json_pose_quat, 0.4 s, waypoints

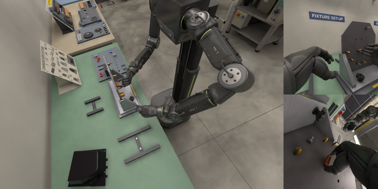R 515 94 1043, 100 7 6, -7 100 2, 18, tips 11 18 104, 12 61 105, 5 38 53, -9 36 47, -18 35 43. L 446 314 1035, 30 -73 -62, -89 2 -46, 30, tips 12 -18 104, 20 -61 106, 5 -61 106, -8 -34 55, -18 -33 50. Base. Camera 522 691 1701, -14 -56 -82, -92 38 -11
{"right": {"position": [0.515, 0.094, 1.043], "rotation": [0.727, -0.018, 0.686, 0.030], "gripper": 0.018, "thumb": [0.011, 0.018, 0.104], "index": [0.012, 0.061, 0.105], "middle": [0.005, 0.038, 0.053], "ring": [-0.009, 0.036, 0.047], "little": [-0.018, 0.035, 0.043]}, "left": {"position": [0.446, 0.314, 1.035], "rotation": [0.121, 0.558, -0.705, 0.420], "gripper": 0.030, "thumb": [0.012, -0.018, 0.104], "index": [0.020, -0.061, 0.106], "middle": [0.005, -0.061, 0.106], "ring": [-0.008, -0.034, 0.055], "little": [-0.018, -0.033, 0.050]}, "base": [0.000, 0.000, 0.000]}

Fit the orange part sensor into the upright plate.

{"right": {"position": [0.517, 0.095, 1.044], "rotation": [0.704, 0.002, 0.710, 0.012], "gripper": 0.003, "thumb": [0.014, 0.041, 0.097], "index": [0.016, 0.037, 0.097], "ring": [-0.009, 0.035, 0.047]}, "left": {"thumb": [0.012, -0.017, 0.104], "little": [-0.017, -0.033, 0.050]}}
